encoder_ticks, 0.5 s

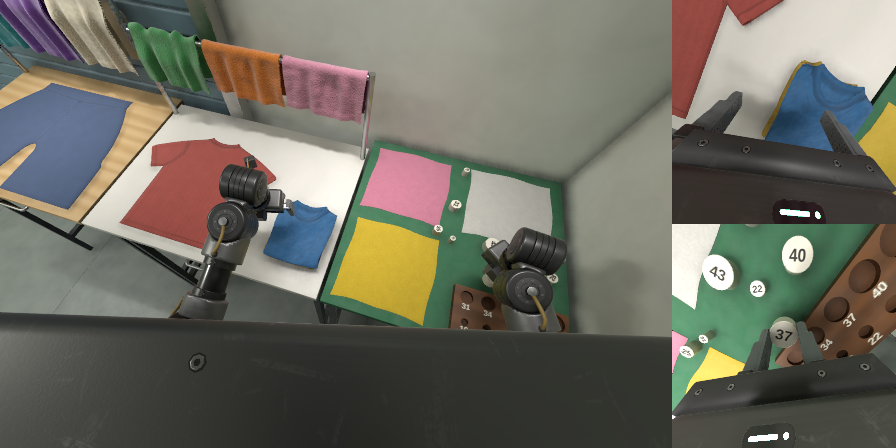R joints -9 17 -4 117 33 -105 35, 352 -387 867, 8 -13 -99, -86 -51 0, 36. L joints 9 2 -14 106 2 -98 12, 505 195 903, 29 0 -96, 0 -100 0, 110. Torso joints 886. Base. Camera 114 2 1563, 48 2 -88, 4 -100 0
1941,2244,2003,3384,2428,850,2441,36,2150,2074,1891,3258,2071,934,2185,110,886,0,0,2048

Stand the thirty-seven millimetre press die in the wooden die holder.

1840,2216,2121,3427,2498,872,2337,31,2150,2074,1890,3256,2071,935,2185,110,887,0,0,2048
